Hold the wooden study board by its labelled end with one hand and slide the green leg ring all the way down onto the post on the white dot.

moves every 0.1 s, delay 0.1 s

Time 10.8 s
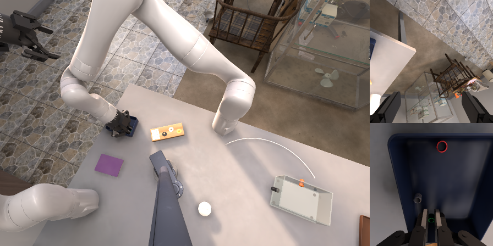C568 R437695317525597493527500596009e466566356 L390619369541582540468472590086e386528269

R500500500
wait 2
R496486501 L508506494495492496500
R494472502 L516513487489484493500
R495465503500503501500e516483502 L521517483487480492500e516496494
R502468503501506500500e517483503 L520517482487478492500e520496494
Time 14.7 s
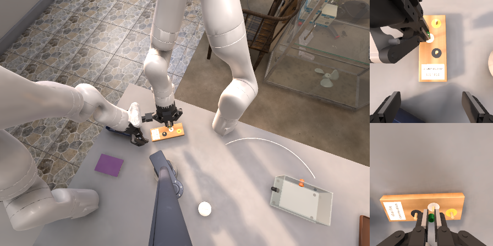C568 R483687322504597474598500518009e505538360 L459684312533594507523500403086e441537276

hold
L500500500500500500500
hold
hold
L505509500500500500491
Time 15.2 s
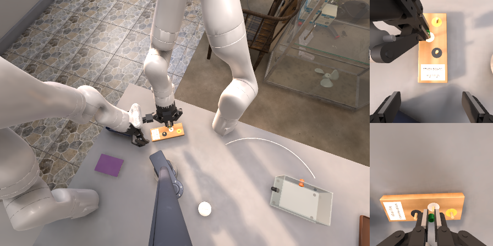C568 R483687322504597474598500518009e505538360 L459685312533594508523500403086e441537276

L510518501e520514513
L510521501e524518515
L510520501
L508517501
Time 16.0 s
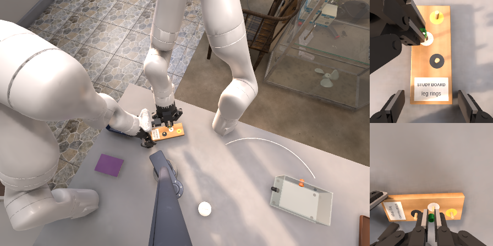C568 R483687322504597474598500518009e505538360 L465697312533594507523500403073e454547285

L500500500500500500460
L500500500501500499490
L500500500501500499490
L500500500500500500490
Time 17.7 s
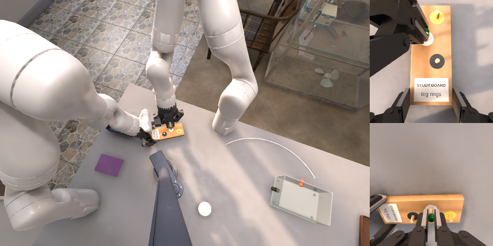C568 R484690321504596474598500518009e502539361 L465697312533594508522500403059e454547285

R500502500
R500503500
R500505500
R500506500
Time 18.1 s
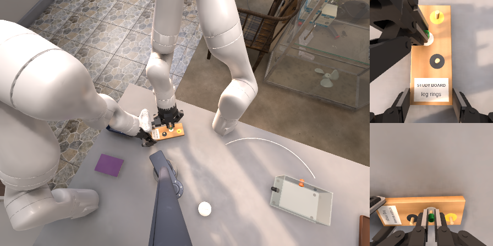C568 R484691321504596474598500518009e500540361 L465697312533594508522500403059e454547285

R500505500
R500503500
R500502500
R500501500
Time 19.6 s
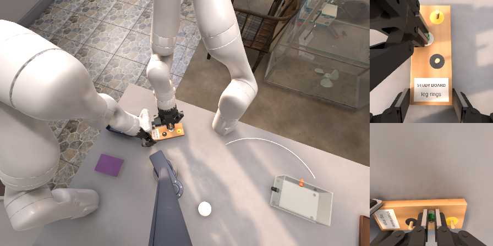C568 R484693321504597474598500518015e498541361 L465697312533594507522500403078e454547285

hold
R500498500 L500498500
R500490501 L498490500
R500480503 L497480499
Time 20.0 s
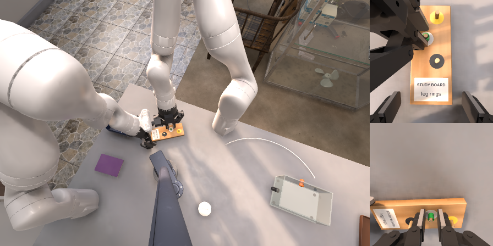C568 R484691321504597474598500518018e501540361 L465695312533594507522500403085e452546283

R504476504502500500500 L494476497500500502500e484480474
R508476504503500500500 L491475495500500504500e492482466
R511477504504500500500 L489477493500500505500e496485463
R513480504505500500500 L488480492499500507500e498488464
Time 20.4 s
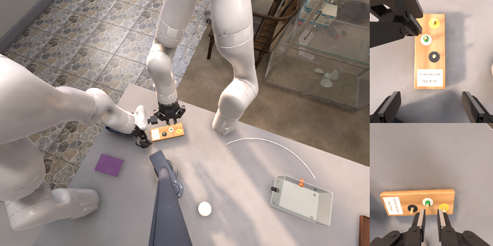C568 R487680323504598479598500518018e516531353 L461684310529595508523501403085e446537270

R515483505506500501500 L487483490499500508500e501491465
R516483505507500501540 L486483491500500508500e502493464
R516484505507500501540 L486484490500500508500
R515486504506500500540 L487486491500500508500
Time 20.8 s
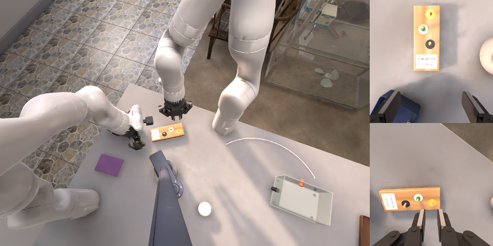C568 R494673326502599489598500518031e532525339 L455676306519598507522503403085e445533255

R509491502504500500540 L492492495
R503497501501500500533
L500501500499500501500
hold
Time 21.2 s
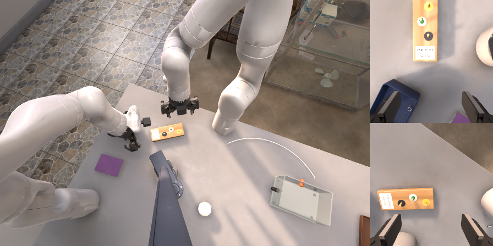C568 R496670326501600492598500518085e537524334 L453674305515599507522504403085e444533252

L500500500
hold
hold
hold
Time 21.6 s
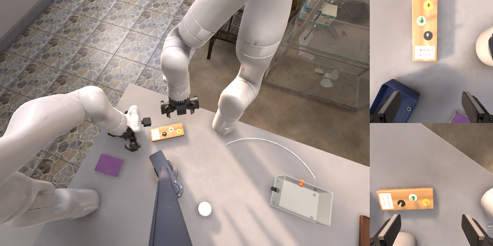C568 R496670326501600492598500518085e537524335 L453674305514599507522504403085e445533252

hold
hold
hold
hold
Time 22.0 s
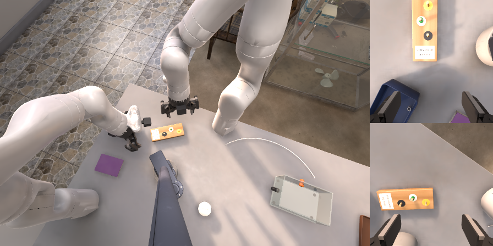C568 R496670326501600492598500518085e537524335 L453674305514599507522504403085e445533252

done
